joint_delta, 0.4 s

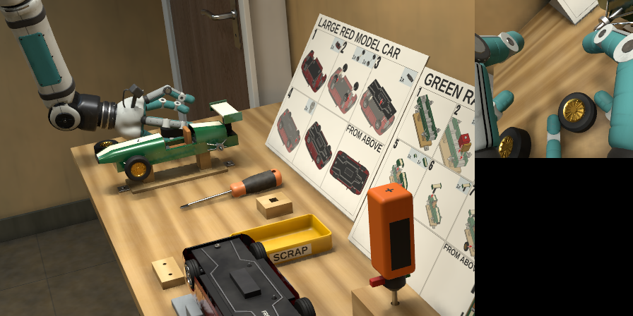R joints -55 53 107 -109 65 -19, 572 351 59, 94 -16 -30, -30 5 -95, 100, tips 0 -59 146, 55 -18 146, 34 47 146, -34 47 146, -55 -18 147. Torso joints 679. Base. Camera 218 -1226 628, 26 89 -38, 94 -32 -11

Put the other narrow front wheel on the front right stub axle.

R499506498499501503489t500506500i494502500m496495500r505495500l506502500 B500500500
